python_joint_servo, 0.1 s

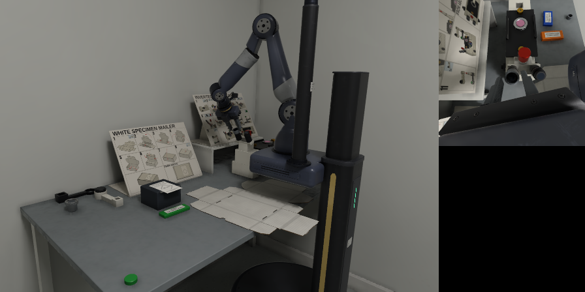R joints -23 26 111 -39 64 123, 377 -1 1019, 3 -61 -79, -97 -21 13, 40. Torso joints 571. Base. Camera -572 1160 1265, 65 -72 -22, -74 -67 2
arm.servo_j([-0.409, 0.459, 1.945, -0.688, 1.114, 2.152])
arm.gripper.move(0.040)
torso.move(0.571)
base.move(0.000, 0.000, 0.000)

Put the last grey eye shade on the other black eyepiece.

arm.servo_j([-0.394, 0.377, 1.937, -0.642, 1.173, 2.089])
